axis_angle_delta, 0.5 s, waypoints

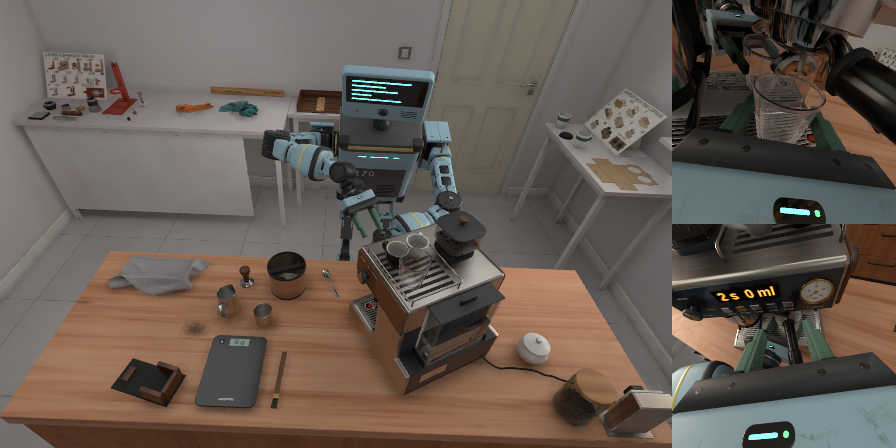R 646 -53 295, 68 47 -56, 58 -81 1, 51. L 748 17 124, 99 8 -14, 8 -100 0, 72. Base. Camera 1509 -165 1075, -75 0 -66, -3 100 3

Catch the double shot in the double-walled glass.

right position: 2.0 -8.8 0.0; rotation: 0.04 0.00 1.00 14.1; gripper: 11.0
left position: 0.1 0.0 0.0; gripper: 6.3
base: 0.0 0.0 0.0
